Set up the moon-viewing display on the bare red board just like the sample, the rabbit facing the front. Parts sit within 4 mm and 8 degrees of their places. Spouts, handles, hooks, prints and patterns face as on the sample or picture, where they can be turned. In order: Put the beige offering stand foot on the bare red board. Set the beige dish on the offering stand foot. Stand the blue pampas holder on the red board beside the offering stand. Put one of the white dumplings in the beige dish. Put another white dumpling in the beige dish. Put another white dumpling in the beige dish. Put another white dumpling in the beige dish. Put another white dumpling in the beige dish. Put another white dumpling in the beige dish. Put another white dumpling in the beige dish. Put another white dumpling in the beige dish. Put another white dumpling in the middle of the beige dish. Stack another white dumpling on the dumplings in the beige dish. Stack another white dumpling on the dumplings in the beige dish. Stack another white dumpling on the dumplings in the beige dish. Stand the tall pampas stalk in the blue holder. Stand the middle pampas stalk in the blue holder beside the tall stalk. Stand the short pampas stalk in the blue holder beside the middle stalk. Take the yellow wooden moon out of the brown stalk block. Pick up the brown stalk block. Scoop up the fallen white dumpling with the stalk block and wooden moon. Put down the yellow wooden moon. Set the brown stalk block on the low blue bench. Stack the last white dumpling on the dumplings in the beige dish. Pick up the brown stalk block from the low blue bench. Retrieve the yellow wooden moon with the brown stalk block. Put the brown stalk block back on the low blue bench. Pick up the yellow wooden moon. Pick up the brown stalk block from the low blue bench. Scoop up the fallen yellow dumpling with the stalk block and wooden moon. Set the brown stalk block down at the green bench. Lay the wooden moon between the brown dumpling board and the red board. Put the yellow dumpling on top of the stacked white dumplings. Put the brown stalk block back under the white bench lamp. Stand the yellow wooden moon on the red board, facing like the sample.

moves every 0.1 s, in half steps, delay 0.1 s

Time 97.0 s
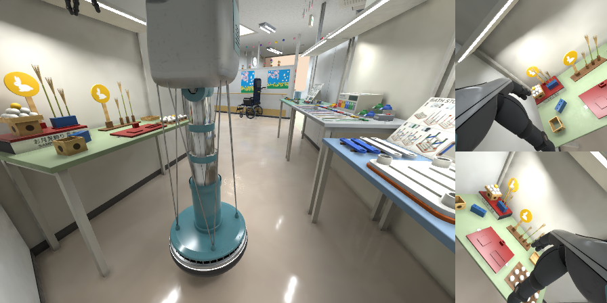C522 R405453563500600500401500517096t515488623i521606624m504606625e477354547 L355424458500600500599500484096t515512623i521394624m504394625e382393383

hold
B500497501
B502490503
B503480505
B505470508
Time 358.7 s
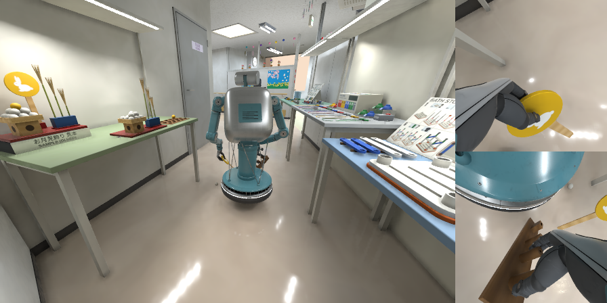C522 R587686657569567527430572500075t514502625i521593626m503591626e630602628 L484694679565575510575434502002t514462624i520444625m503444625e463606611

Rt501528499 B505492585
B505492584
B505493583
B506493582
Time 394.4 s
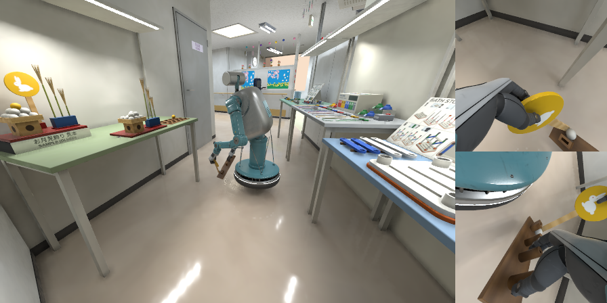C522 R506695691480582554448538423075t515502625i521593627m504590627e573603717 L465674622515577562574449545003t514463624i521445625m504444625e525599555

R500494500 L500496500e507498505
R498484502500500502500e505488495 L498484502e522492521
R496468501e508474489 L498466502502500502500e534482531
R496452499e510462492 L498452500e538472534
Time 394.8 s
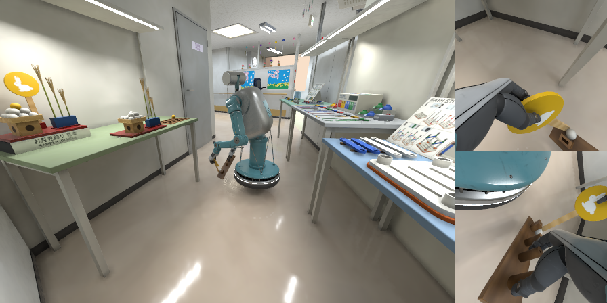C522 R505694692480581554448538423075t515502625i521593627m504590627e574602717 L465672622515577562574449545003t514463624i521445625m504444625e528599557

R498442500e513456496 L498444500e536466534
R500446500500500502500e511456498 L500448502e527466530
R502452500e509458498 L502454500e522466525
R502458500e505460495 L500460498e518466522
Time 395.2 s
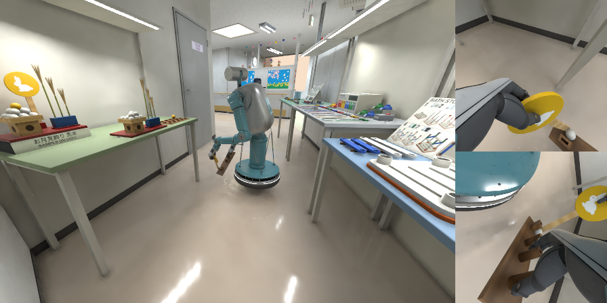C522 R505683692479581555448538424075t515502625i521593627m504590627e576593715 L464661622514576563574450544003t514463624i521445625m504444625e535592563

R500460500e505460495 L500460498e514466521
R500460498e503460495 L502460500e516466524
R503460496e505460495 L502462500e517464528
R505468497498500500500e502460492 L502470498e514464529
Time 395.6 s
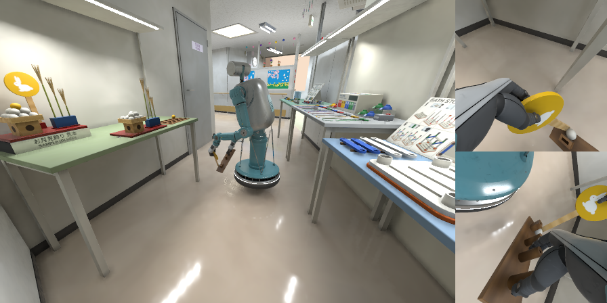C522 R505674692479581555448538424075t515502625i521593627m504590627e577585714 L465652622514576563574450544003t514463624i521445625m504444625e538584568

R504482499e500472492 L502484498498500498500e511474529
R502494498498500500500e499490494 L502496500e506490522
hold
Lt502477491
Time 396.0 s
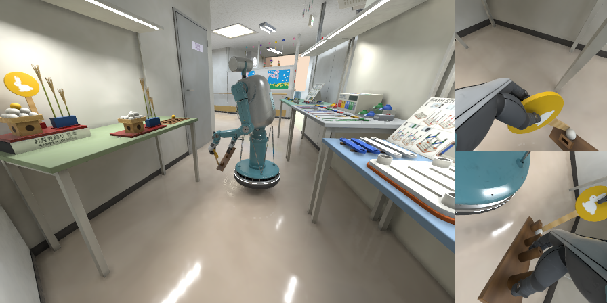C522 R506670691480581555448538423075t515502625i521593627m504590627e577579712 L465649622515577562574449545003t514463624i521445625m504444625e541579574

hold
hold
R498496500
R498490502e502492500 L498490500e496492489
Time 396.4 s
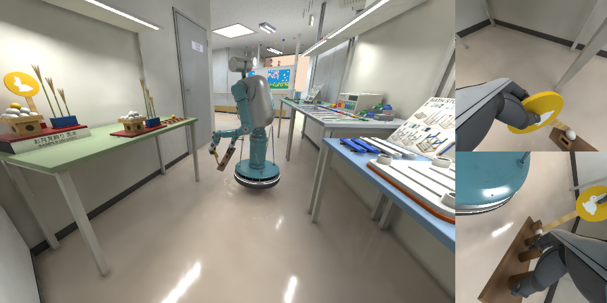C522 R506670691480581554449539423075t515502625i521593627m504590627e577579712 L465649622515577562574449545003t514463624i521444625m504444625e541579574

R498480502e502484500 L498482500e492484480
R498472500e502476498 L498474500e489476475
R500468498e502470498 L500468500502500500500e490470478
R500460500e504462499 L500460500e492462480
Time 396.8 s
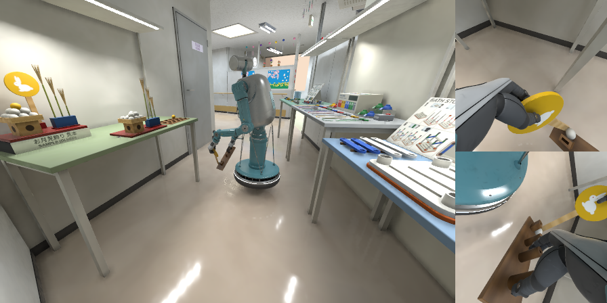C522 R505667691480581554448538423075t515502625i521593627m504590627e577576712 L465645622515577562574450545003t514463624i521444625m504444625e539577571

R500454500497500504500e504458499 L500454500e492458480
R498448500e506456501 L500448502e490456480
R500444500500500502500e505456503 L500446500e492456480
R500446500e504456501 L500450500500500500500e493456484
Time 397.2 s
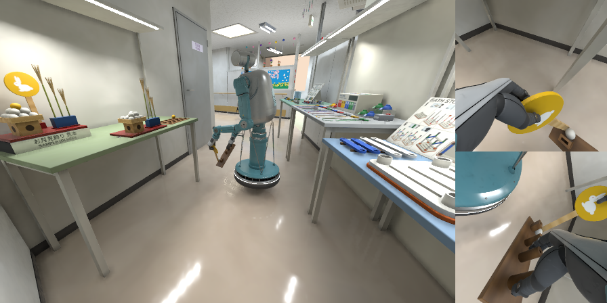C522 R505657691479581554448538423075t515502625i521593627m504590627e578568712 L465636622514576563574450545003t514463624i521444625m504444625e538568566

R500452500e504456499 L500452500e493456486
R500456498e502458498 L500456500e494456489
R500454498e502458498 L500456498e496458491
R500456500e500458498 L500458500e497458495
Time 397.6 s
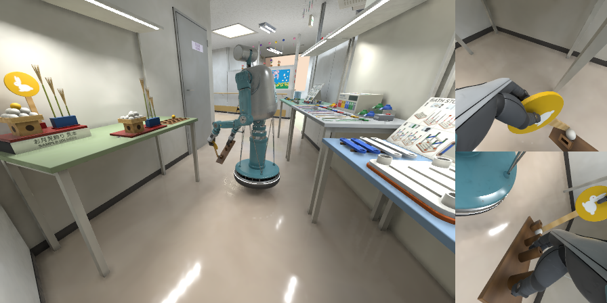C522 R505647691479581555448538423075t515502625i521593627m504590627e579558712 L465625622514577563574450545003t514463624i521444625m504444625e536559564

R500458500e500456498 L500458500e498458498
R500456500e500456498 L500456500e499458496
R500454498e502456498 L500456500e497456495
R500454498e502456498 L500456500e495456493
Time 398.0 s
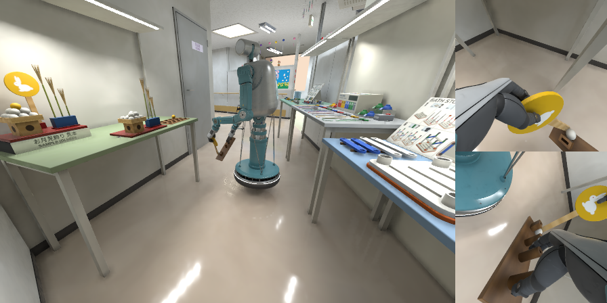C522 R505638692479581555448538423075t515502625i521593627m504590627e579549711 L465616622514577563574450545003t514463624i521444625m504444625e536550563

R500456500e500456498 L500458500e497456495
R500454500m500485498e502456498 L500456500e498456498
R500456500e500456498 L502456500e500456498
R500458500e501456496 L502460498e500456500
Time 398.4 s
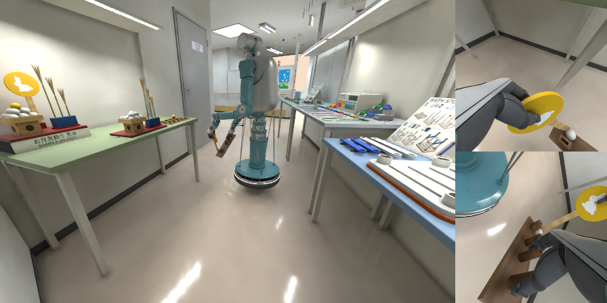C522 R505629691479581555448538423075t515502625i521593627m504590627e579540711 L464607622514576563574450545003t514463624i521444625m504444625e535540562

R500456500e500456498 L500458498e500456500
R500452498e502456500 L500454500e500456500
R500454500e500456498 L500456500e500458502
R500456500e500456498 L500456500e502458502
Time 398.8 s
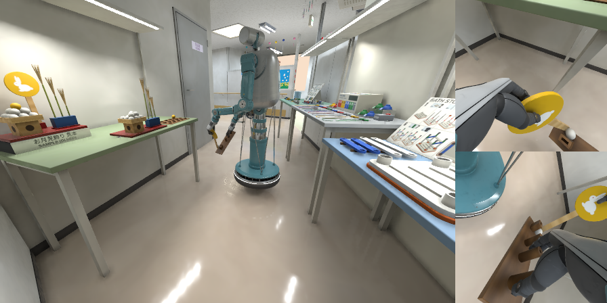C522 R505619691479581555448538423075t515502625i521593627m503590627e579530710 L465598622514577563574450545003t514463624i521444625m504444625e535531562

R500458498498500500500e500456498 L500458500e500458502
R502458498e500456498 L502458500e500458500
R500456500e502456498 L500458500e500456500
R500456500e500456498 L500458500e500456502
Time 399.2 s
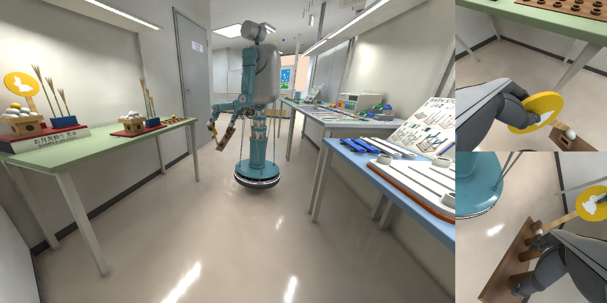C522 R505611691479581554448538423075t515502625i521593627m503590627e579521710 L465589622514576563574450545003t514463624i521444625m504444625e535522562

R500456498e502456498 L500456500e500456502
R502454498e502456500 L500456500e500456500
R502454498e502456500 L500458498e500456500
R500456500e500456500 L500458498e500456502
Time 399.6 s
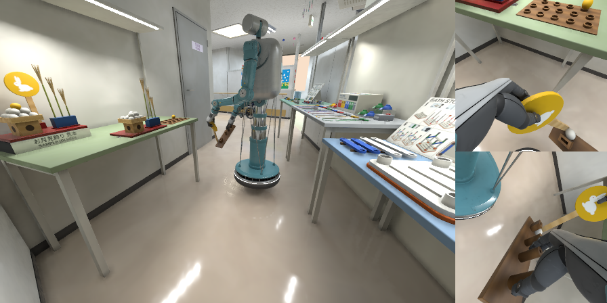C522 R505601691479581554448538423075t515502625i521593627m503590627e580512709 L465580622514577563574450545003t514463624i521444625m504444625e535513563

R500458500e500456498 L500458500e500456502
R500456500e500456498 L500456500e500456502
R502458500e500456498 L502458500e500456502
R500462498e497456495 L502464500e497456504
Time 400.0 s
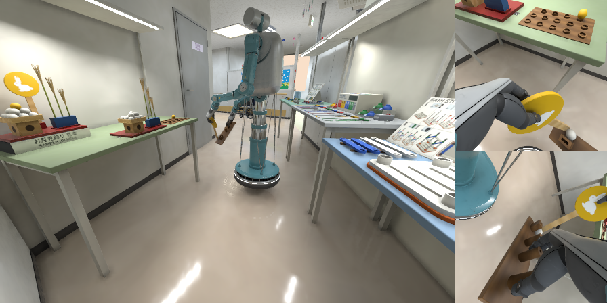C522 R506592691479581554448538423075t515502625i521593627m503590627e580502709 L465571622514577563574450545003t514463624i521444625m504444625e536503563

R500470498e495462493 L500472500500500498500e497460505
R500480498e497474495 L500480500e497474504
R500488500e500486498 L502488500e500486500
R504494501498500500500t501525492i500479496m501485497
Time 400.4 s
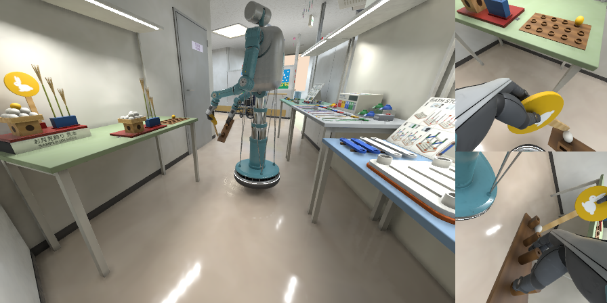C522 R505586691479581554448538423049t516519626i520584627m503581626e579494707 L465565622515576563574449545003t514462624i521444625m504444625e535495564

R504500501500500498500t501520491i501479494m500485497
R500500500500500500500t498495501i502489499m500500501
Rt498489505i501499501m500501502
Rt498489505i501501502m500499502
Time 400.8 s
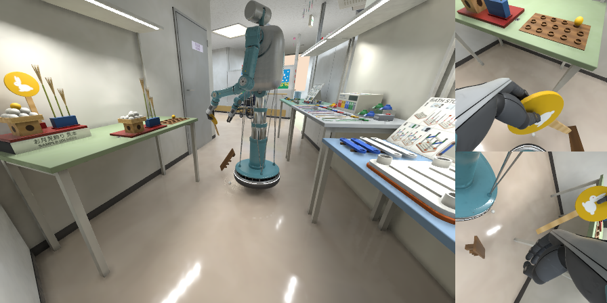C522 R506586691479582554448538423008t517541619i521563623m504566623e579494707 L465564622515576563574449545003t515462624i521444625m504444625e535495564

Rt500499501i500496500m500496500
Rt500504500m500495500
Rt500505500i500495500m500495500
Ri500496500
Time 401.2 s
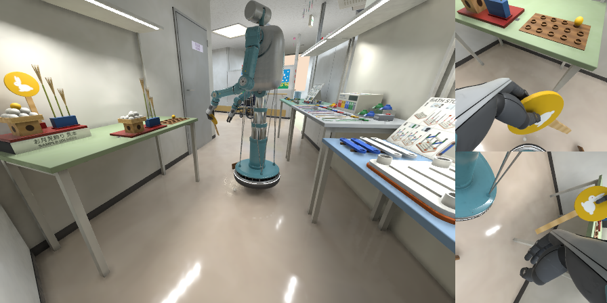C522 R506586691479582554448537423017t515532624i521561625m504565625e579494707 L465564622515576563574449545003t515462624i521444625m504444625e535495563

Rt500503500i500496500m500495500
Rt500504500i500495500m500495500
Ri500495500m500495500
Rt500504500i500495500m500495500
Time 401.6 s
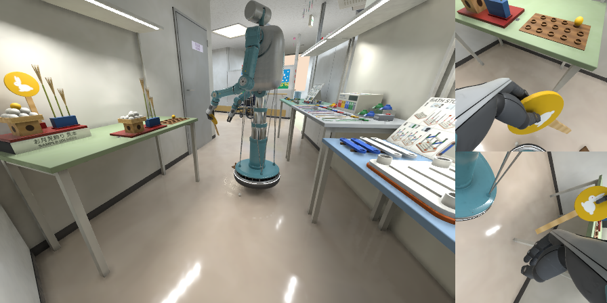C522 R506586691479582554448537423007t515537624i521556625m504559625e579494707 L465564622515576563574449545003t515462624i521444625m504444625e535495563

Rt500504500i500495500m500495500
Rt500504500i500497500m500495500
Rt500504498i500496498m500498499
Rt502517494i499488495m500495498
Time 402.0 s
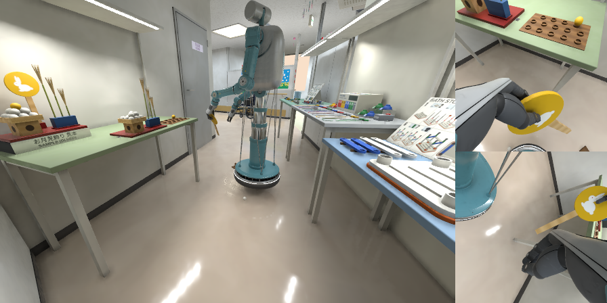C522 R506586691479582554448537423000t515540625i521552626m504553625e579494707 L465564622515576563574449545003t515462624i521444625m504444625e535495563

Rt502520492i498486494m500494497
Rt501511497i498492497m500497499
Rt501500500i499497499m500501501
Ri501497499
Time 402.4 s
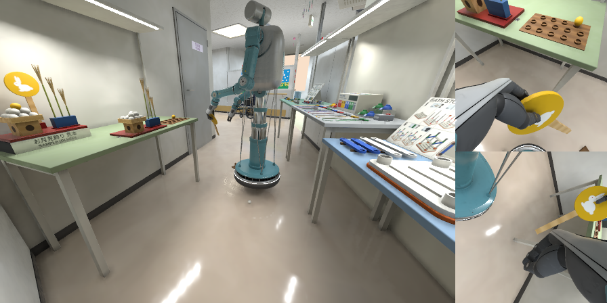C522 R506586691479582554448537423000t513544623i520551626m504550624e579494707 L465564622515576563574449545003t515462624i521444625m504444625e535495563

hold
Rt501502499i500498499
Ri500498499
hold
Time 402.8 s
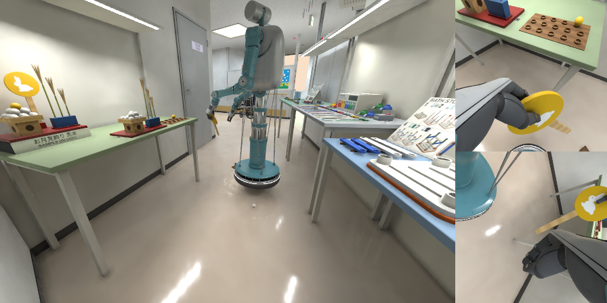C522 R506586691479582554448537423000t514542624i521551626m504551625e579494707 L465564622515576563574449545003t515462624i521444625m504444625e535495563

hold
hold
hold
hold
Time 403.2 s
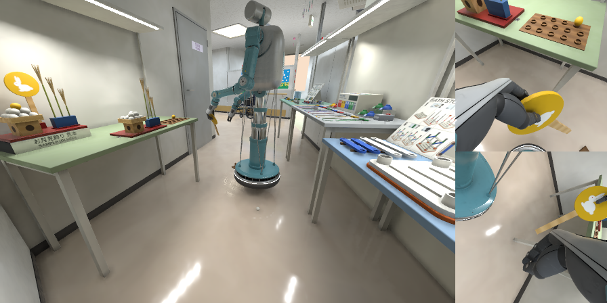C522 R506586691479582554448537423000t514542624i522551625m504551625e579494707 L465564622515576563574449545003t515462624i521444625m504444625e535495563

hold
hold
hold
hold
